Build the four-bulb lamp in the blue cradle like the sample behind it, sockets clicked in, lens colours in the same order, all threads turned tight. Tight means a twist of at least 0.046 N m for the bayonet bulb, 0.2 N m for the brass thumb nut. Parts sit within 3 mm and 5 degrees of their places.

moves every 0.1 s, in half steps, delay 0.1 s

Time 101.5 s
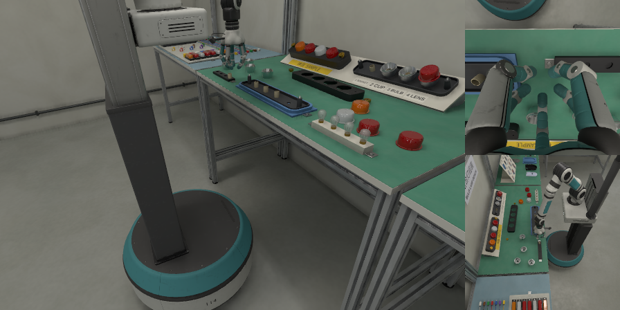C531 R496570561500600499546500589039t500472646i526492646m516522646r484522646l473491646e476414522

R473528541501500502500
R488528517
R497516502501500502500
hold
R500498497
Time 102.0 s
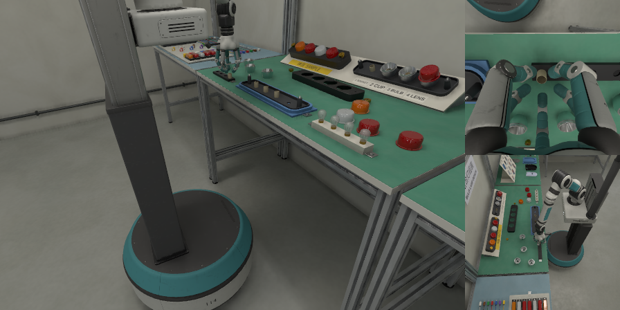C531 R491576570499600499546501589039t500472646i526492646m516522646r484522646l473491646e474421530

hold
R500500497t500501500m499499500r501499500l501501500
R500512497t500504500i496501500m497497500r503496500l504502500
R502524496t500508500i493502500m495494500r505493500l508503500
R501524494t500510500i490503500m494492500r506492500l510503500
R500518497t500506500i494502500m497495500r502498500l506502500
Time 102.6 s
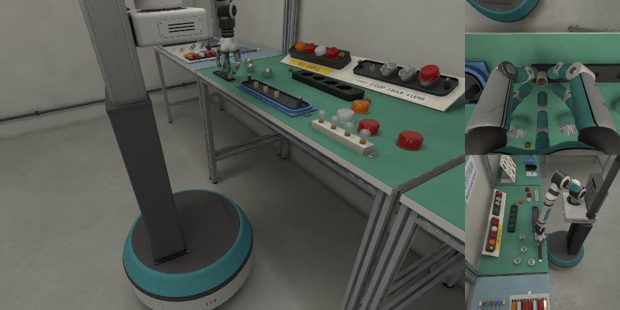C531 R491580569499600499546501589029t500478646i522493646m513519647r487518647l478493647e475424533

R499510498t500503498i495502497m497495497r504495497l506502497
Rt500501500i499500500m500499500r501499500l501500500
Rt500503501i497501501m498497501r502497501l503501501
R500494497i498500501m499499501
R500480497t500501500i499500500m499499500r500499500l501500500
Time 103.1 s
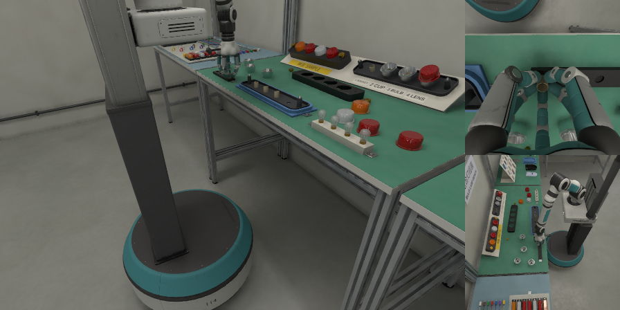C531 R491582569499600500546501589017t500483647i516495647m510514647r490514647l484495647e476425533

R499464496t500502498i497501498m497497497r503496497l504501497
R505450486t500505496i492503495m495493495r506492494l508503494
R513444475t500507496i490503494m494492494r507491494l510503494
R529452450l508503495
R541464425r505492495
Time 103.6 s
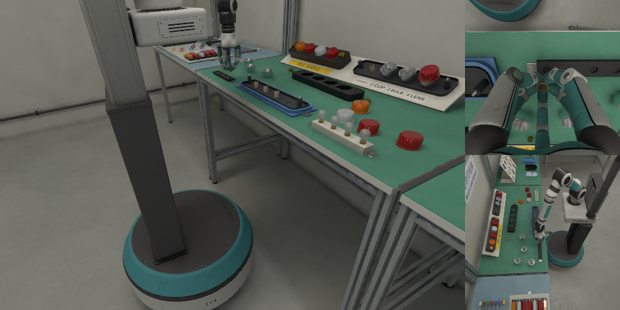C531 R493572567499600500546500589014t500485646i515495645m509512645r491512646l486495645e474417527

R551480412m495493496
R555492407
R553496406
R553498406
R555498404
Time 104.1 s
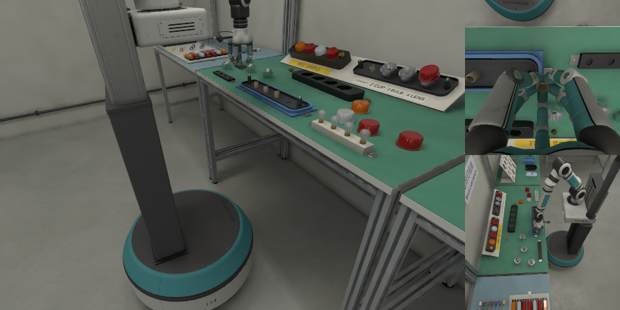C531 R508567541499600500546500589014t500485646i515495645m509512645r491512646l486495645e484410510

R555498404
R556498406
R555500404
R555500404
R555500404
